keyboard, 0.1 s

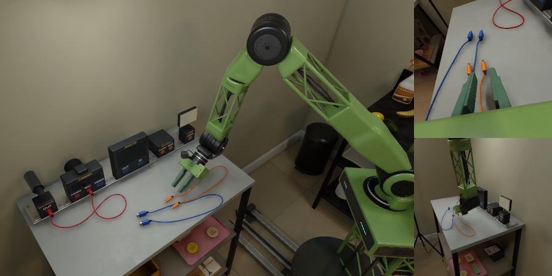R -51 962 804, -57 58 -58, -71 0 71, 26. Base. Camera 1000, 5 65 76, 100 -7 0

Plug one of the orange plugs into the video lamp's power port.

> a5 f6 s6
